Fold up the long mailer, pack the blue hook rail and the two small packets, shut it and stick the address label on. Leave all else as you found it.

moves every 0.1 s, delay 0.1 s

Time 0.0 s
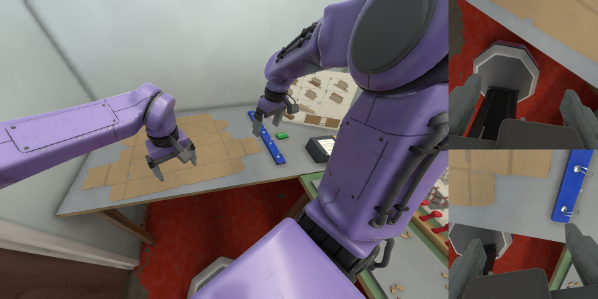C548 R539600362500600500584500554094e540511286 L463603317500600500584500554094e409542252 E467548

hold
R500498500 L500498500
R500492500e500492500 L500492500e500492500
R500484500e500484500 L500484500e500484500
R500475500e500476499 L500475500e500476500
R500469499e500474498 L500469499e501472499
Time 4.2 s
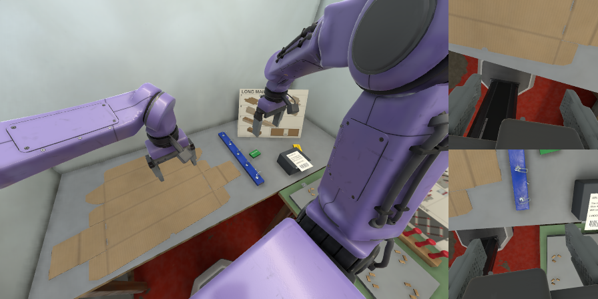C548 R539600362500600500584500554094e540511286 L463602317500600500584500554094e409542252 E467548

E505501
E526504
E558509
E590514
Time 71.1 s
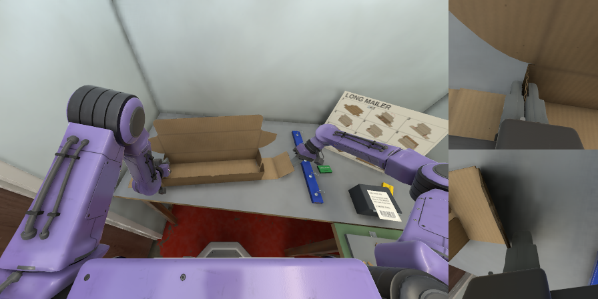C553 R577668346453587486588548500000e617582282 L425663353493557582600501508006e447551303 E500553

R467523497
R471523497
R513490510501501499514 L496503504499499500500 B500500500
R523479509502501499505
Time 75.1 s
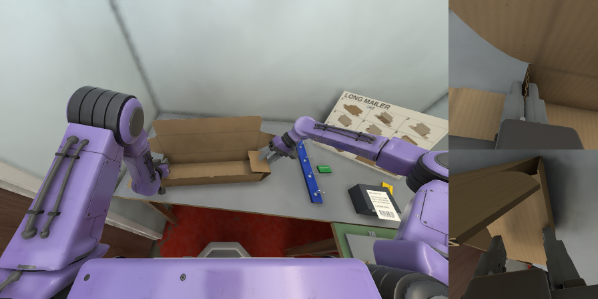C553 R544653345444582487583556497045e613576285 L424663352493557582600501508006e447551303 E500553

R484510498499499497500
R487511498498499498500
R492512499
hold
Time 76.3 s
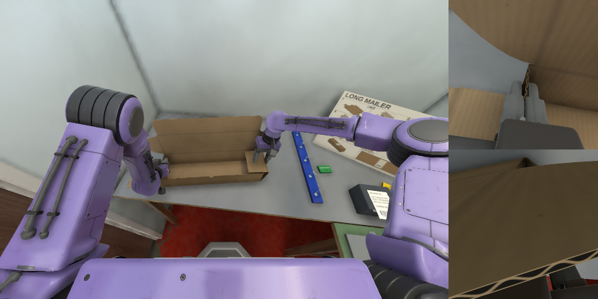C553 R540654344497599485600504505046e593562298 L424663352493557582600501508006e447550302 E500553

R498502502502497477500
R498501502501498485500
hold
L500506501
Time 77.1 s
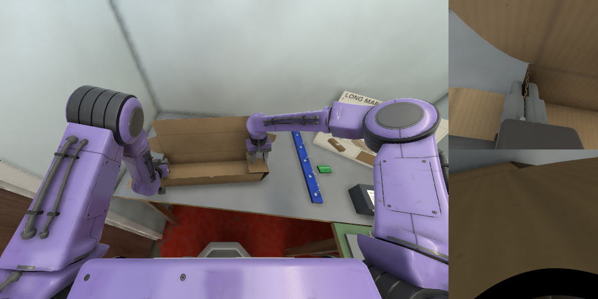C553 R539654344518598488598483508046e582558302 L424663352493557582600501508006e447550303 E500553

R502501501500500499527
R503499501499500500500
R503501501499500505500
R501503501499501512500e524510494
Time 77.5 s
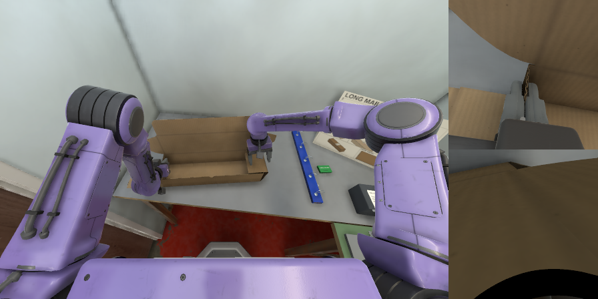C553 R540654344517598487598484509073e583558301 L424663352493557582600501508006e447550302 E500553

R498507501498503521500
R497510501498504528500
R494512501497505532500
R492513501498504531495
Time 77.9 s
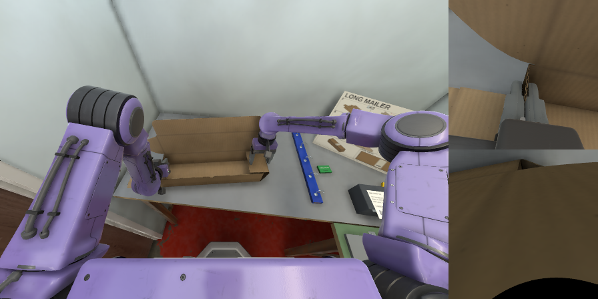C553 R539656344488598485599513505073e597565297 L424663352493557582600501508006e447551303 E500553

R489512500498503525500e527530487
R490508500499502515491
R492512498500501501500
R497518497501499488494
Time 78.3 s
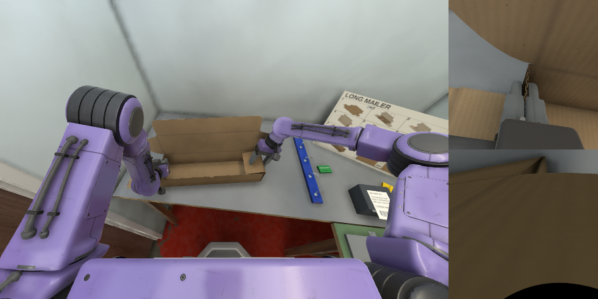C553 R536660343466593484594534502059e603572294 L424663352494557582600501508006e447551302 E500553

R502524496502497479500
R506526496502496476485
R507525496502497478500e470495516
R505524495501498483490e475501513 L501506502501500500500
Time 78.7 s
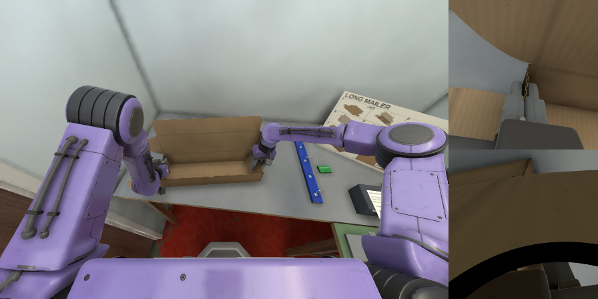C553 R538668341491599486599510506038e593569300 L424663352493557582600500508006e447550302 E500553

R504520497501499489494e484503508
R502517497e491505505
R505510500e498505502
R509505502499500500484
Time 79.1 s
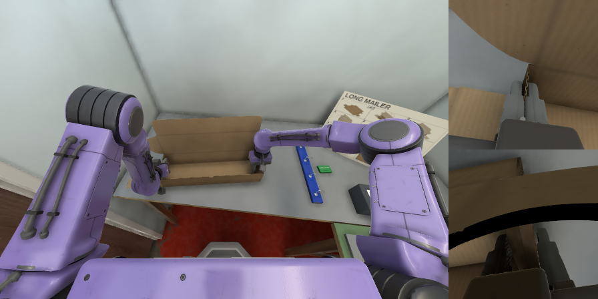C553 R540674340501599486600500507028e589570302 L424663352493557582600500508006e447550302 E500553

R509501502
hold
R503502501500500499497
hold
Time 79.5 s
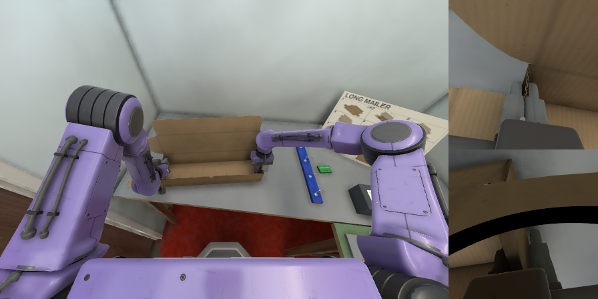C553 R541673340500599486600501507016e591570301 L424663352493557582600500508006e447550302 E500553

R505503502500499495500
R508505502500499491500
R511506503501498487500
R512507503501498487500
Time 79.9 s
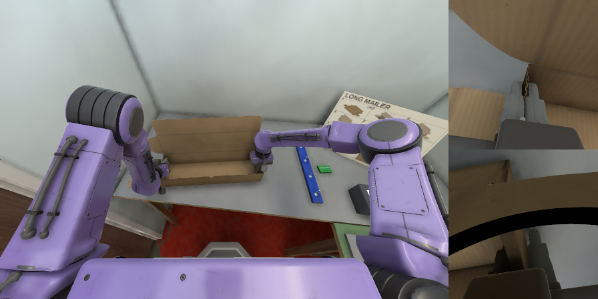C553 R543674341508599486599493507016e587570303 L424663352493557582600500508006e447550303 E500553

R510505503501498490500
R509505502500499493500
R508508501500500495496
R507511501500500497507
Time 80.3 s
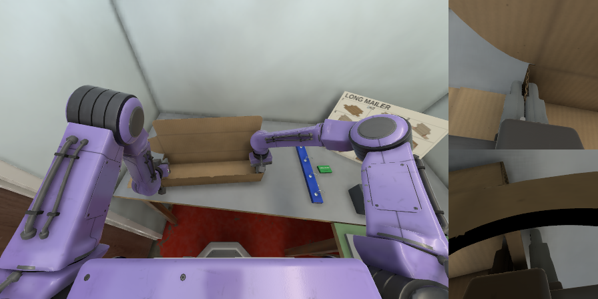C553 R544674341515598487599486508018e584569304 L425663352493557582600500508006e448550303 E500553

R507514501500499497500
R507515501
hold
hold
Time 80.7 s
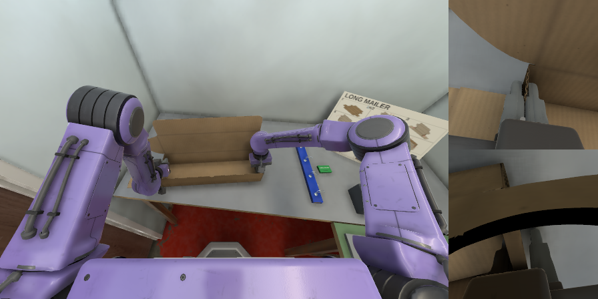C553 R544676342514598488599487508018e584569305 L425663353493557582600500508006e448551303 E500553

hold
L501502503500500500500
hold
hold
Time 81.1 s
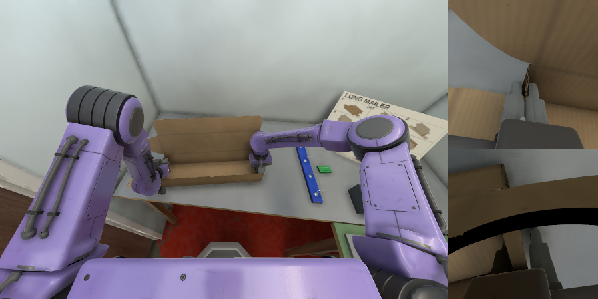C553 R544676342514598488599487508018e585569304 L425663352494557582600500508006e448550303 E500553

hold
L501501502500500500500
hold
hold
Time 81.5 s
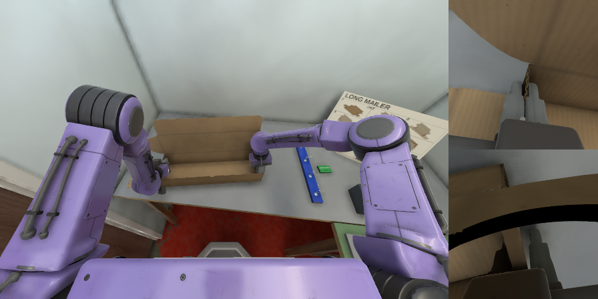C553 R544676341514598488599486508018e585569304 L425663352494557582600500507006e448550303 E500553

hold
L501501502
hold
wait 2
R500507500498501506500 L501501502500500500515
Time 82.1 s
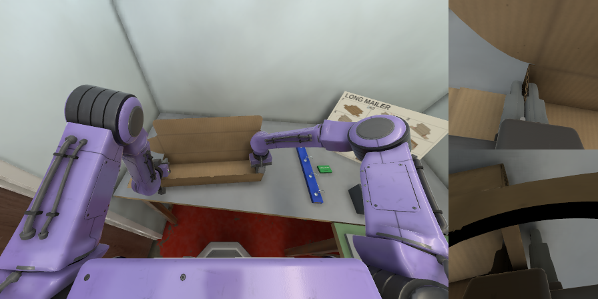C553 R544676342514598489599486508018e585569304 L425663352494557582600500507006e448550303 E500553

R495504499497502513500 L501501502500500500509
R494503499497503514500 L501501503501500500500
R496504499497503509490 L501498502
R499504500498502503493 L501484500
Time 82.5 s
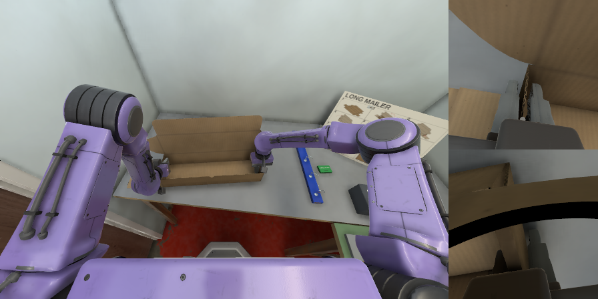C553 R542675341501599488600499507011e589570302 L425663352494557582600500507015e447550302 E500553

R500505499498501501496 L500469496
L500459490495500500500
L499460482489500499500
L497470473479500498500
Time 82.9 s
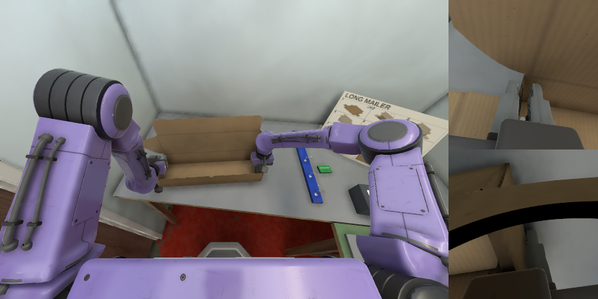C553 R542675341501599488600500506010e590570302 L425651349494561579600500508015e447537295 E500553

R503504499 L493481466473501497500
R515505497498502500500 L491491465472501498500
R530505495498503500500e521503490 L491497469477501498500
R545505494498504500500e529502485 L495500480485501499500
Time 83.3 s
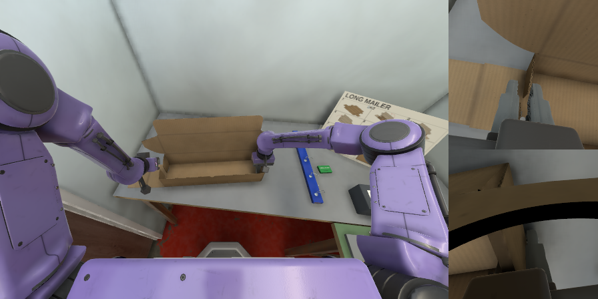C553 R546675340501599488600500505010e593570300 L423646337496581558600500507015e437522281 E500553

R553505493498505500500e534502480 L498502492491501500486
R557505492498505500500e532500479 L496512511487502500500
R555505492498506500500e530502479 L490524526479504500500
R545505494e524503482 L482537534470507499500
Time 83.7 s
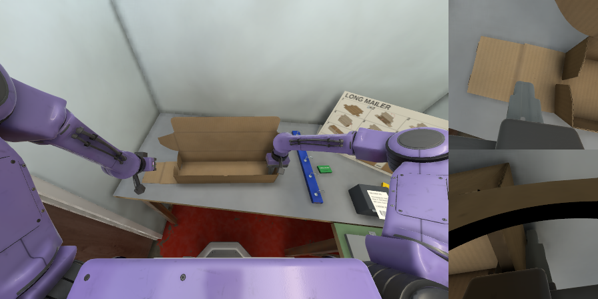C553 R565676338499599488600501499010e604570293 L419651340498591541600500503000e427523282 E500553

R532505496498503499505 L475545532465508500500
R519505497 L467550524467506500500
L464551515473503500500
R505505498498501500500 L473547506483500500500
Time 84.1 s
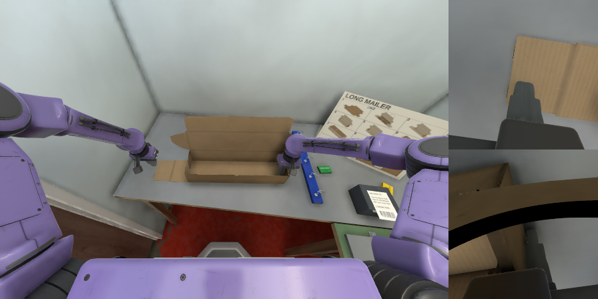C553 R572676337500599488600500497011e609570289 L411666347501600507600500497000e408544293 E500553

L486539502492500501500
L497525500
hold
hold
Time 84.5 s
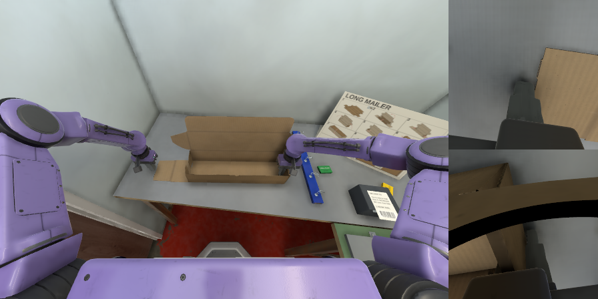C553 R572676337500599488600500497011e609570289 L407677348500600500600500497000e407554297 E500553

L501500501500500500500
hold
L501500501
L501500500
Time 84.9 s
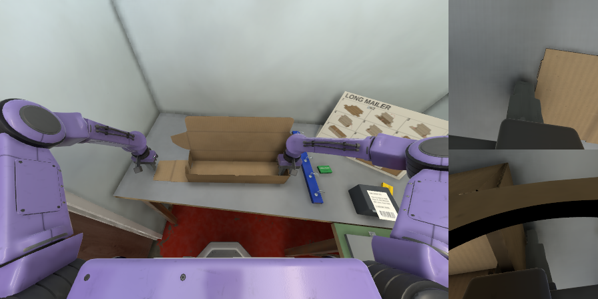C553 R572676337500599488600500497011e609570289 L407677348500600500600500497000e407554297 E500553

L501502498
L500504496500499500500
L500505496
hold
L505501499
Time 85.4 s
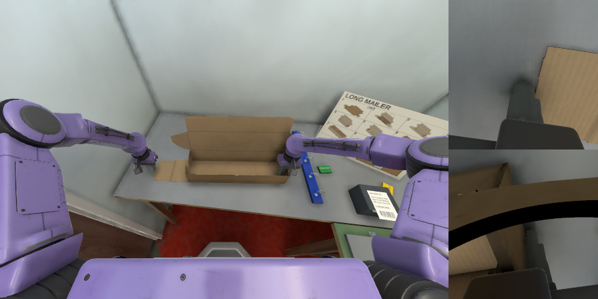C553 R572676337500599487600500497011e609570289 L407677347500600500600500498000e406555297 E500553

L509501499
hold
L506501500
hold
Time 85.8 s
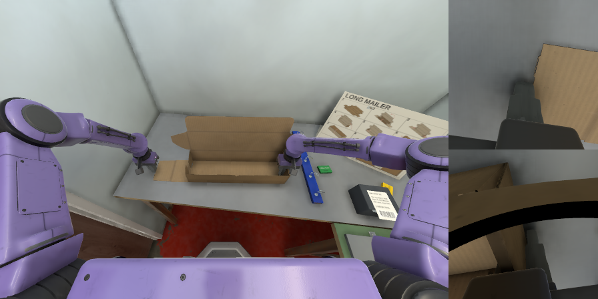C553 R572676337500599487600500497011e609570289 L408677346500600500600500498000e408554298 E500553

hold
L504499501
L504497501
L504493501
L504490501
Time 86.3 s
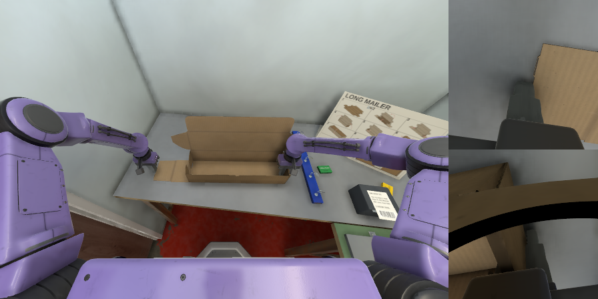C553 R572676337500599487600500497011e609570289 L409677346500600500600500498000e408553298 E500553

L505486501
L506484501
L508481501
L510479500
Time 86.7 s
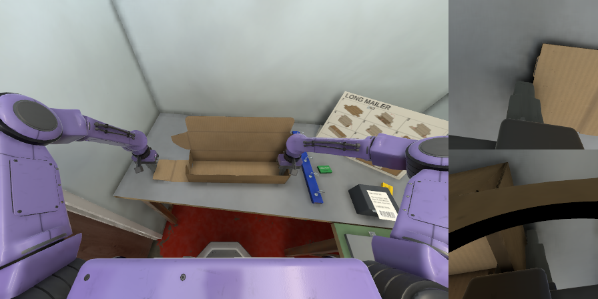C553 R572676337500599487600500497011e609570289 L409672346500600500600500498000e408549296 E500553

L512478501
L515478501
L518479501
L520480500
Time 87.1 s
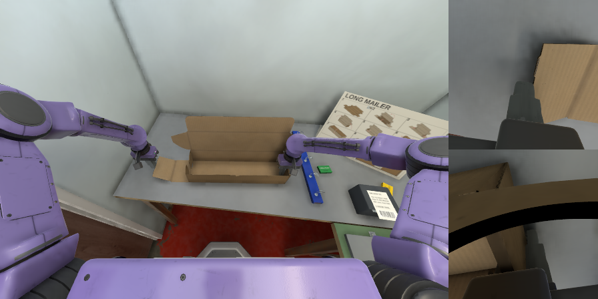C553 R572676337500599487600500497011e609570289 L413665346500600500600500498000e411543294 E500553

L522483500
L519486500499500499500
L506492498497500494500
L490499496495500488500
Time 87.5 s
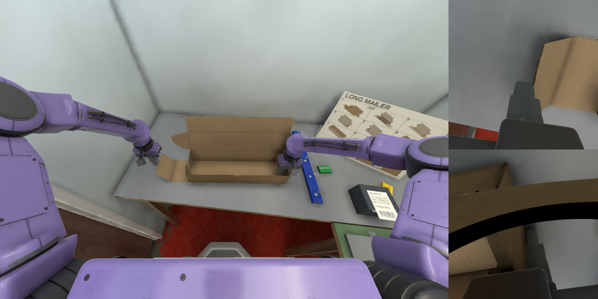C553 R572676337500599487600500497011e609570289 L419659346500600500600500498000e412540292 E500553

L473514493493499483500
L465529491491499481500
L471542491491499481500
L483545492492499483500
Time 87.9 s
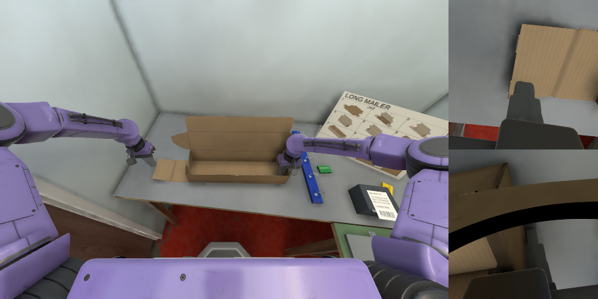C553 R572676337500599487600500497011e609570289 L410664343519598491598481500000e395553290 E500553

L497535494495498487500
L507520497498498492500
L514500499500499495500
L518486501501499496500
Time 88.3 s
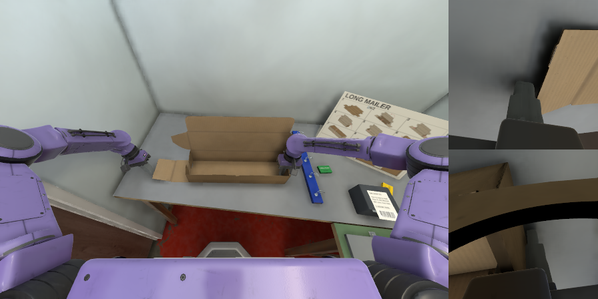C553 R572676337500599487600500497011e609570289 L409675341534593486594466503000e391564291 E500553

L521477501500499494500
L527476501500499492500
L531478500500499491500e494492491
L529480500500499492500e494495492
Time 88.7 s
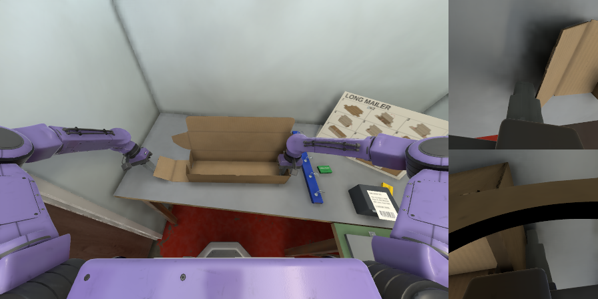C553 R572676337500599487600500497011e609570289 L416668341541590486591459503000e390560288 E500553

L525485500499499492500
L523490501499499493500
L521499500
L520507500
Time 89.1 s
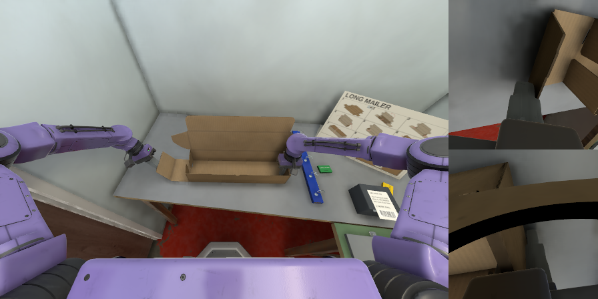C553 R572675337500599487600500497011e609570289 L425662341549586487587451505000e389559287 E500553

L516518500
L511526501
L506528501
L503525501
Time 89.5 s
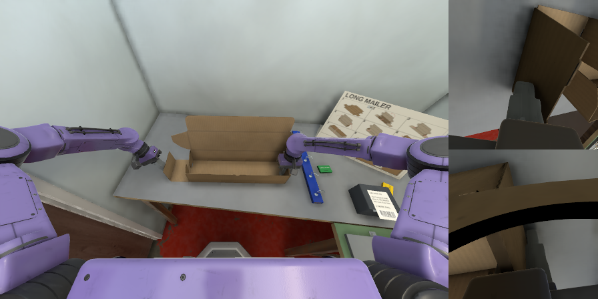C553 R572675337500599487600500497011e609570289 L429668341549586486587451505000e391563290 E500553

L502517500
L502508501
L503493501
L505481501
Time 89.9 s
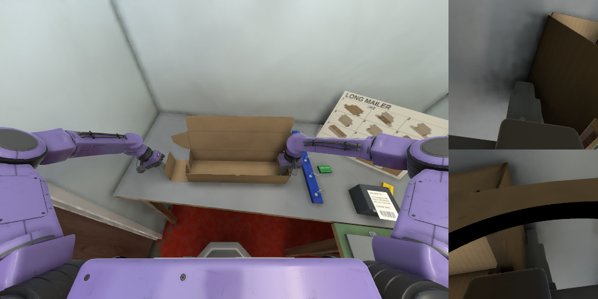C553 R572675337500599487600500497011e609570289 L430673341549586486587451505000e392565292 E500553

L510471501
L516468500
L523469500500500502500
L529471500500501504500
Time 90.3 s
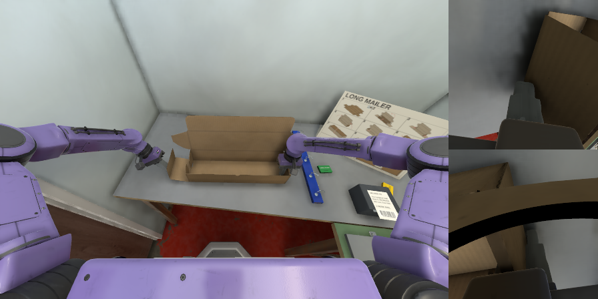C553 R572675337500599487600500497011e609570289 L434663341549586487587451505000e392557290 E500553

L534474500500502510500
L538478500500502515500
L539484500500503522500
L536489500500504525500
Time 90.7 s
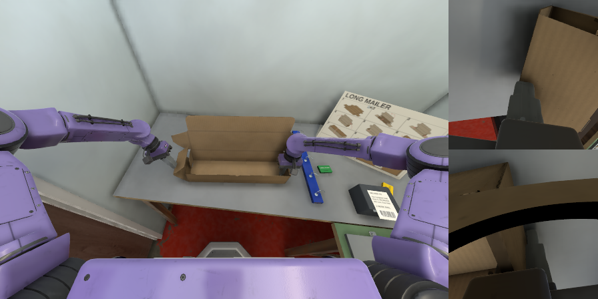C553 R572675337500599487600500497011e609570289 L445655341538591486592462503000e406545292 E500553

L527494500500504523500
L518498500500503518500
L509500501500501511500
L504501501500501505540
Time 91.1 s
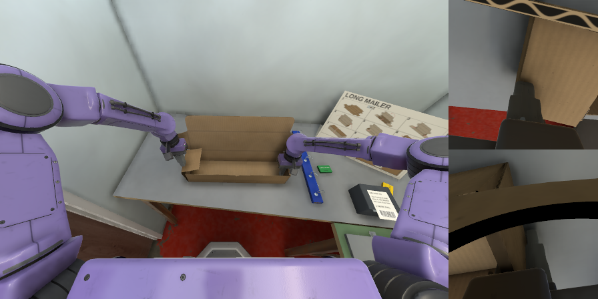C553 R572675337500599487600500497011e608570289 L453653340513598486599487500000e425538295 E500553

L501501501500500501540
L500501501500500500540
hold
L501502501500500498500
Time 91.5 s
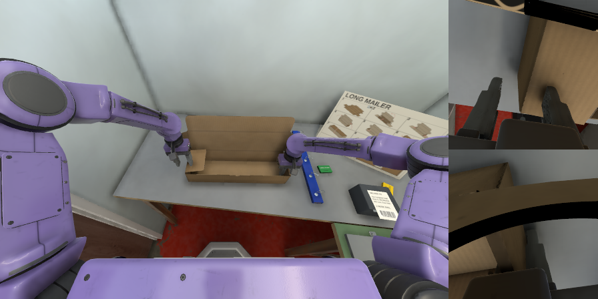C553 R572675337500599487600500497011e609570289 L454653340510598486599490499050e426538295 E500553

L502505501499498485500
L502508501499496472500
L500508501499496473500
hold
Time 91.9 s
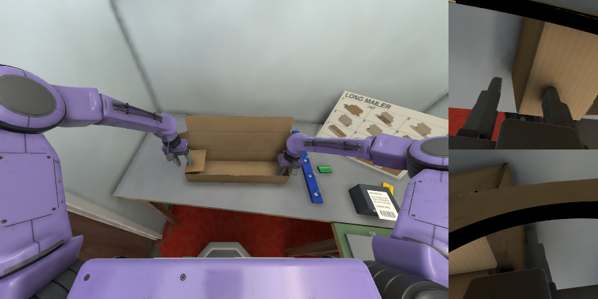C553 R572675337499599487600500497011e608570289 L454654340529595485596471502050e411544295 E500553

hold
hold
hold
hold
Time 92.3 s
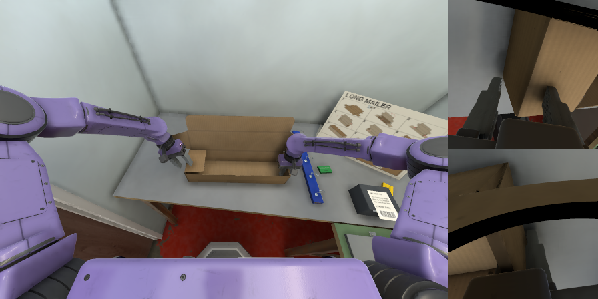C553 R572675337499599487600500497011e608570289 L454655340537592486593463503050e408546294 E500553

L500501501
hold
hold
L512505501500500498495
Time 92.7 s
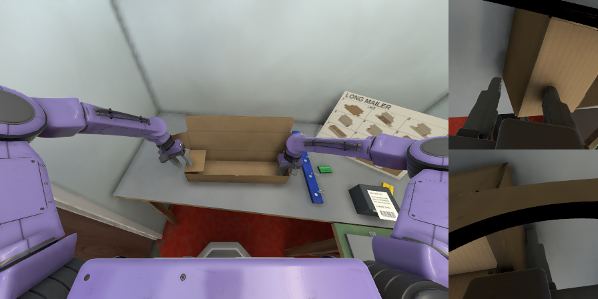C553 R572675337500599487600500497011e609570289 L454655340537592486593463503050e409546294 E500553

L521510501500500498496
L521517501500501506500
L512521501500502517500e545496515
L504525501501503525500e560494515
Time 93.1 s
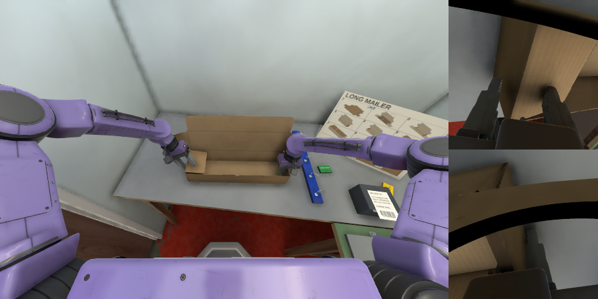C553 R572675337500599487600500497011e609570289 L460659340535593486594465503047e416547298 E500553

L499529500501504526491
L497530501501503523500
L497528501501503518488
L498523501500501511500
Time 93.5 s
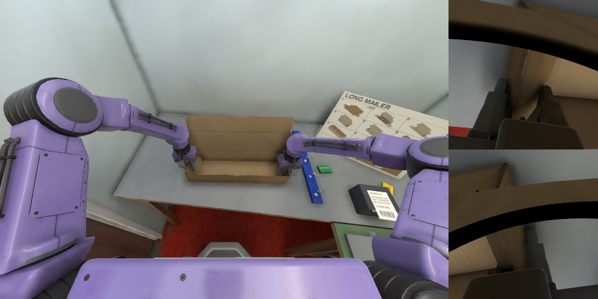C553 R572676337500599487600500497011e609570289 L459668341507599486600493498033e435548302 E500553

L499518500500501505497
L496512500
L493509500500500500490
L493504501500500500490
